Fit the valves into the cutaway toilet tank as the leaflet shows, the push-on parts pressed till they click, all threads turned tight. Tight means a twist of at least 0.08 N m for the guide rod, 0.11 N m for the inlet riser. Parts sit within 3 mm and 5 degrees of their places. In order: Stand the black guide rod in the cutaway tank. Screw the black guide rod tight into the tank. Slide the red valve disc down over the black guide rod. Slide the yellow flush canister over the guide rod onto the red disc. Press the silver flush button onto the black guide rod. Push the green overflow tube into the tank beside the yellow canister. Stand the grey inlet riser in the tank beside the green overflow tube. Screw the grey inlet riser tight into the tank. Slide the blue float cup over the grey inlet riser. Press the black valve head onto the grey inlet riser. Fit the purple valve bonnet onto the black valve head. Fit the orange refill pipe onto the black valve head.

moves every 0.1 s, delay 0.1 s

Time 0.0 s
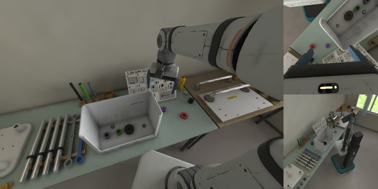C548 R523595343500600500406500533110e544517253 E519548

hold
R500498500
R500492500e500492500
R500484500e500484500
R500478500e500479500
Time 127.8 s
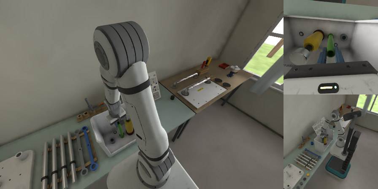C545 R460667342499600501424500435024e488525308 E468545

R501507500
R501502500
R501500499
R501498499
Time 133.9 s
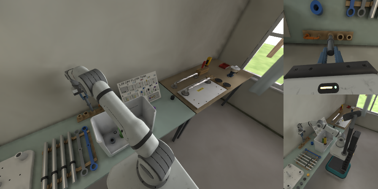C546 R384660400501600500421500438020e448571339 E468545

R506446493500498500500
R511447488
R515449483500499500500
R520453478500498500500
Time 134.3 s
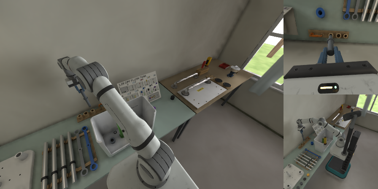C546 R386638397500600500422500437020e453560334 E468545

R524457473500498500500
R527461469500498500500
R529464467500498500500
R531467466499498500500
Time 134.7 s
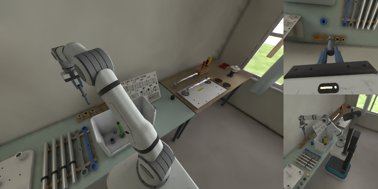C546 R395619386500600500424500435020e464543323 E468545

R531468466499498499500
R531468466500498499500
R531468466500497499500
R532469464499497500500
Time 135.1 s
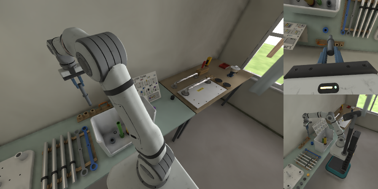C546 R408605372500600500426500432020e477530310 E468545

R532472464499497500500
R533476462500497500500
R535481461500497499500
R536491460500496499500
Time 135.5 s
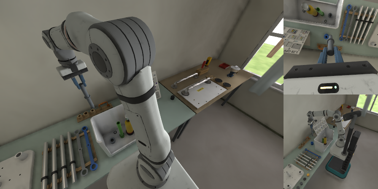C546 R422593356500600500429500429020e493521295 E468545

R535504461499495500500
R531520465499495500500
R527534470500496500500
R519545479500497499500
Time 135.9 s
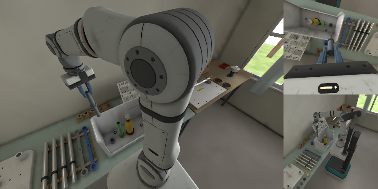C546 R436594340500600500434500425020e508518282 E468545

R513551485500497500500
R507554491499498500500
R505554495500498500500
R502554498
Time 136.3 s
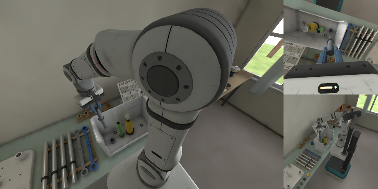C546 R442615332500600500437500422020e510518281 E468545

R501555499500499500500
R500554500500499500500
R500551500500499500500
R500540500
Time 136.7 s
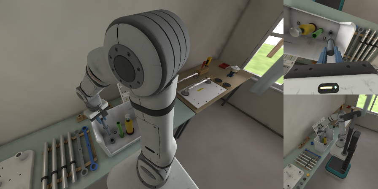C546 R443639331500600500439500421020e499519289 E468545

R501527500
R501513500
hold
hold
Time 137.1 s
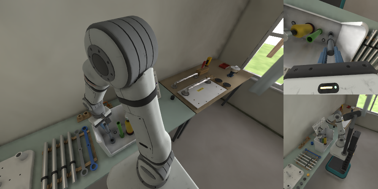C546 R443652331500600500439500420020e491522295 E468545

hold
R500506500
R500513499
R500517499
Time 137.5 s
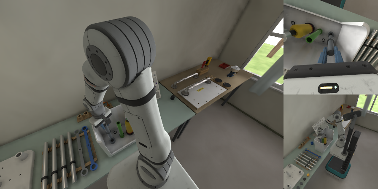C546 R443654331500600500440500420020e490522295 E468545

R501517499
R501514499
R500511500
R500509500
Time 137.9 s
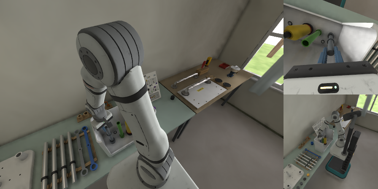C546 R443661331500600500440500420020e485524299 E468545

R500510500
R500510500
R500509500500503500500
R500505500500522500500
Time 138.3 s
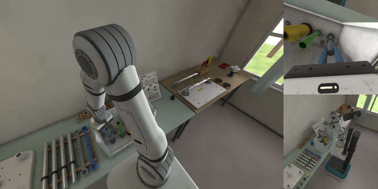C546 R443665331500600500439500421020e482525302 E468545

R500501500500543500500
R501501499500553500500
R501501499500555500500
R501501500500556500500
